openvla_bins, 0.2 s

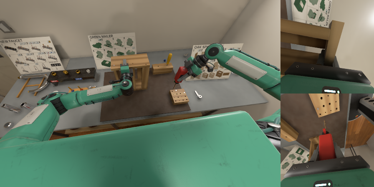R 247 -108 600, -53 46 71, 3 85 -53, 42. L -103 -207 626, -14 -84 52, 0 -52 -85, 18. Base. Head -9 58. Camera 701, 0 -52 -85

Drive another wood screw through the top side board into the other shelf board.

129 133 136 128 127 128 74 128 128 128 128 128 128 0 128 128 128 128 128
